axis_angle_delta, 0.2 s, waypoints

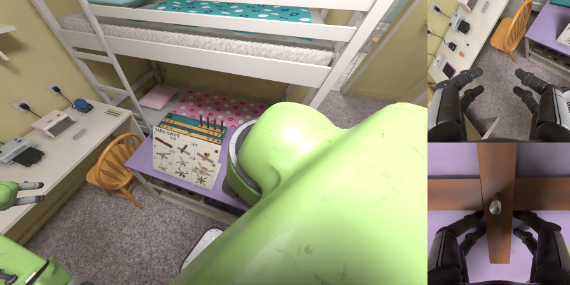R 138 -713 15, 1 3 -100, -71 -70 -2, 53, tips 18 -35 146, 18 34 146, -18 35 146, -18 -36 147. L 600 194 448, 57 0 -82, -54 -75 -38, 56, tips 18 36 146, 18 -36 146, -18 -36 146, -18 36 146. Base. Head -50 52. Camera 80 -60 863, 39 -47 -79, -77 -64 0

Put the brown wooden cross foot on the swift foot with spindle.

right position: 0.0 0.0 0.1; gripper: 6.2; thumb: 0.0 -0.1 0.0; index: 0.0 0.7 0.0; middle: 0.0 0.2 0.0; ring: 0.0 -0.2 0.0
left position: 0.0 0.0 0.0; gripper: 5.6; thumb: 0.0 0.0 0.0; index: 0.0 0.0 0.0; middle: 0.0 0.0 0.0; ring: 0.0 0.0 0.0
base: 0.0 0.0 0.0
